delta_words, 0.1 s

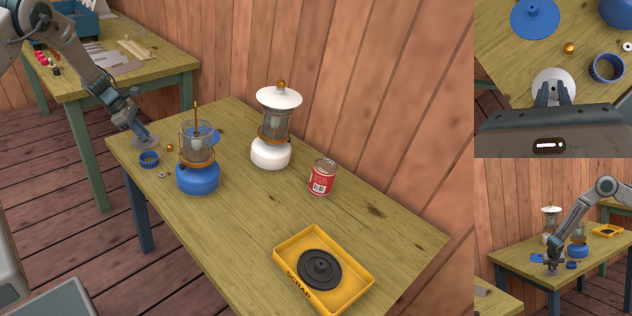R -284 631 882, 54 84 1, 4 -1 -100, 18. Base. Camera 661, 3 63 78, 100 -5 0

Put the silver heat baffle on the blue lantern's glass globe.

R right 5 up 25 near 5 cw 1 close 6
